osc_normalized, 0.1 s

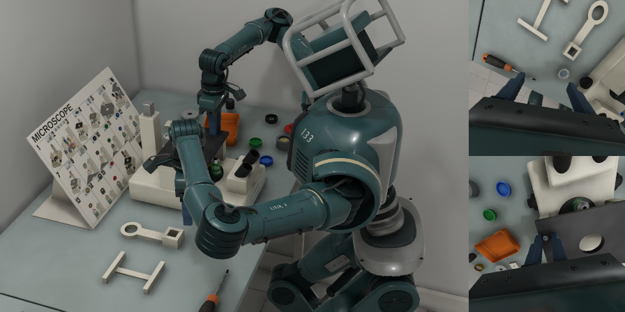R 376 -212 170, 0 0 -100, 24 97 0, 19. L 389 155 178, 1 0 -100, 8 -100 0, 84. Base. Camera 142 1357 1161, 9 -82 -56, -99 -11 -1

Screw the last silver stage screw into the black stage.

[0.001, 0.001, -0.003, 0.000, 0.007, 0.301, 0.66, 0.000, 0.000, 0.000, 0.000, 0.000, 0.000, -0.52, 0.000, 0.000, 0.000]
